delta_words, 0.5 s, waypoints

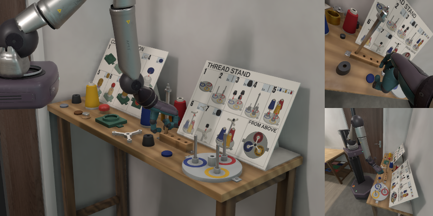R 10 594 1495, 5 100 6, 89 -7 45, 14, tips 17 27 106, 17 68 107, 6 43 74, -10 40 66, -21 39 59. Base. Camera 674, 0 32 95, 100 0 0

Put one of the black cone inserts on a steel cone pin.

R left 44 up 5 away 43 tipaway 33 cw 9 tipleft 16 open 1t500500500m500500500r500500500l500500500 B500500500
